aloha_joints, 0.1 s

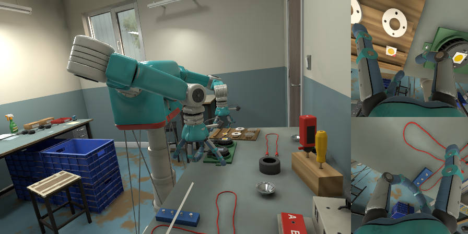R joints 76 98 -95 131 -93 65 -27, 310 -404 151, -1 -1 -100, -27 -96 1, 0, tips 0 -6 111, 86 0 116, 0 5 110, -86 0 116. L joints 54 49 -69 122 -114 89 41, 342 189 76, -1 2 -100, 77 -64 -2, 35, tips 0 24 111, 93 0 111, 0 -24 111, -96 0 109. Torso joints 514. Base. Camera 462 -1033 453, -31 93 -23, 95 28 -13
[0.938, 0.863, -1.199, 2.122, -1.984, 1.558, 0.712, 0.28, 0.000, 0.024, 0.111, 0.093, 0.000, 0.111, 0.000, -0.024, 0.111, -0.096, 0.000, 0.109, 1.320, 1.708, -1.658, 2.281, -1.624, 1.126, -0.464, 0.00, 0.000, -0.006, 0.111, 0.086, 0.000, 0.116, 0.000, 0.005, 0.110, -0.086, 0.000, 0.116, 0.514, 0.000, 0.000, 0.000]

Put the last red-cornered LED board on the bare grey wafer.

[0.859, 0.939, -1.168, 2.148, -2.027, 1.549, 0.921, 0.28, 0.000, 0.024, 0.111, 0.097, 0.000, 0.108, 0.000, -0.025, 0.111, -0.097, 0.000, 0.108, 1.321, 1.707, -1.658, 2.282, -1.624, 1.126, -0.463, 0.00, 0.000, -0.004, 0.110, 0.086, 0.000, 0.117, 0.000, 0.002, 0.109, -0.086, 0.000, 0.116, 0.514, 0.000, 0.000, 0.000]
